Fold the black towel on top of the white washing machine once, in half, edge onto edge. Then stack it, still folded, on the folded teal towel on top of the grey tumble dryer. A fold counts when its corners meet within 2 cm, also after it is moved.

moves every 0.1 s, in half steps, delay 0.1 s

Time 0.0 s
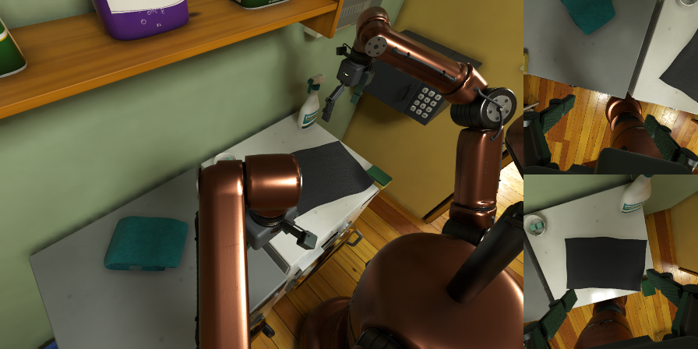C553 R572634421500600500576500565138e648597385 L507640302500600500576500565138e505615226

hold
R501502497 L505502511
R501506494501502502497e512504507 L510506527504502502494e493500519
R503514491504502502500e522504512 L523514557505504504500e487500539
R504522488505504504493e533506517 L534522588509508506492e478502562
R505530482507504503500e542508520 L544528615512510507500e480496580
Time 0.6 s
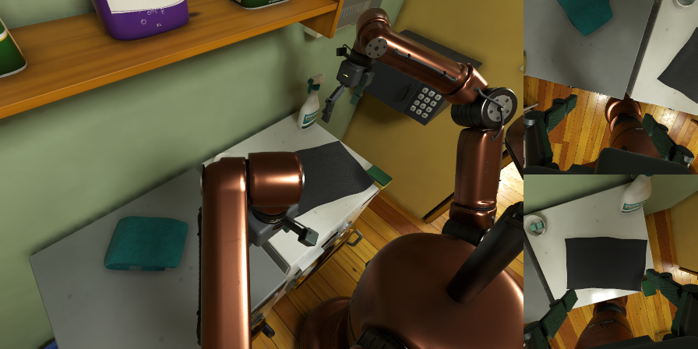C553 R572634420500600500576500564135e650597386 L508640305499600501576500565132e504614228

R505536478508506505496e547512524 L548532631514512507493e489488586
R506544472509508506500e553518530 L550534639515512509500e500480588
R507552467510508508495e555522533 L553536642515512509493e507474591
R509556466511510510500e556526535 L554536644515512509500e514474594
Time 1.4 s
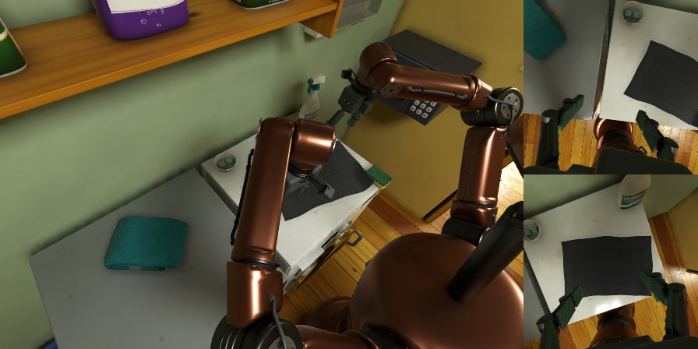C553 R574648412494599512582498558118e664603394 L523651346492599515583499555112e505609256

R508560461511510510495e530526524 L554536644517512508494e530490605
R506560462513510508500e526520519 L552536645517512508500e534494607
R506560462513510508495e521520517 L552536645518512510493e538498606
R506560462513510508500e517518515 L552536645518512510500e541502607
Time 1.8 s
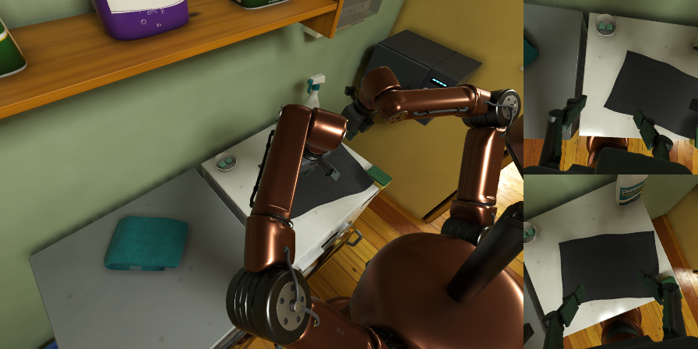C553 R575658406490598519585498553110e669607398 L531656368488597523587499550102e509607272

R508560461513510508494e515514512 L552536645518512510493e544506607
R509560463513510508500e512508507 L552536645517512511500
R508560461512510507494e508502502 L551540644517514511496
R508560461510510508500e504500499 L550544642517512511500
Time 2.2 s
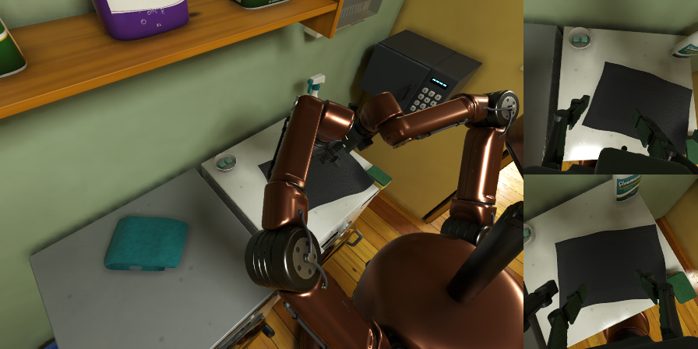C553 R576667401487596527588498548101e672609400 L540662390486594531590499544092e516608289

R508560464510510508496 L552550641514510507500
R508556464510508508500 L549556637510506505500
R507552467512508507500 L550564635
R504546466510506508500 L548570631
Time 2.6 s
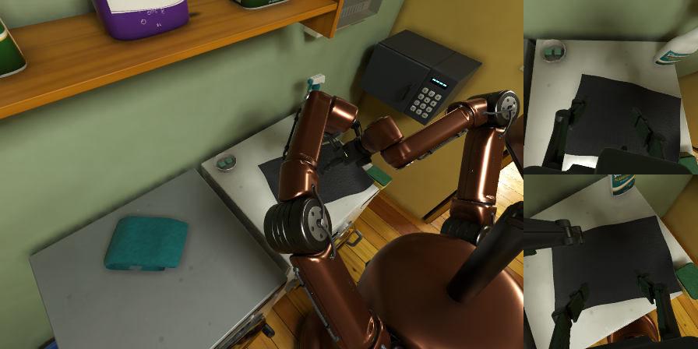C553 R577676396486593533590499543093e672609400 L547669411484591538592500538090e524613306

R498536463516504502497 L551578629
R501528473518504498500 L543574610
R505524485511504498500 L533556586
R502516489507502500500 L520536556
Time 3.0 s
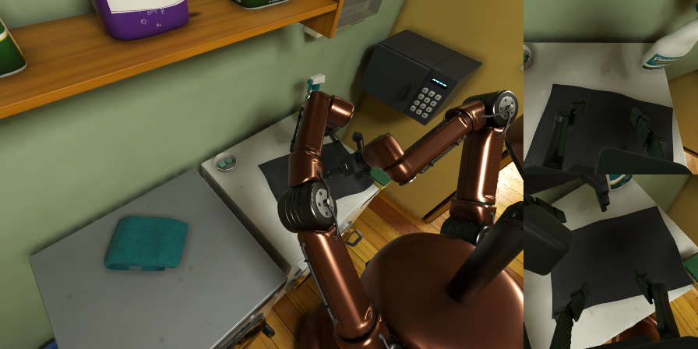C553 R577683391483591537592501540090e671609400 L555680430486591540593498537090e534623322

L508518531
hold
hold
hold
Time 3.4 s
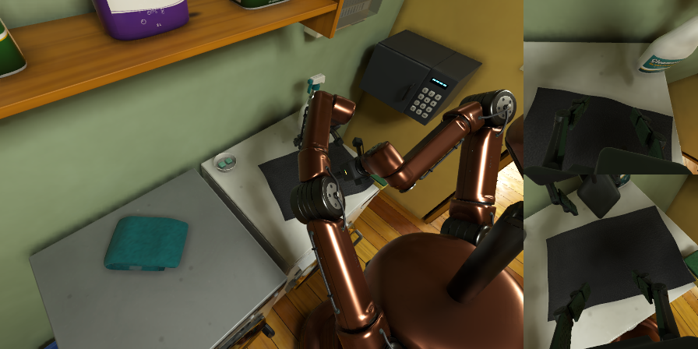C553 R578685390483590540592500539090e669609400 L557685437484591539592500539090e540628329

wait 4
L500498500
hold
hold
L501498497
hold
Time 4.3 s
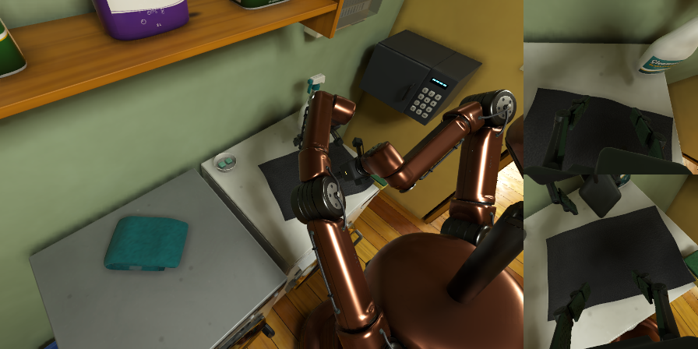C553 R578685390483590540592500539090e669609400 L557685438483590540592500539090e541628329

hold
L500498500
R500502500 L500502500
R502514499 L502512499
R502528499 L501528497
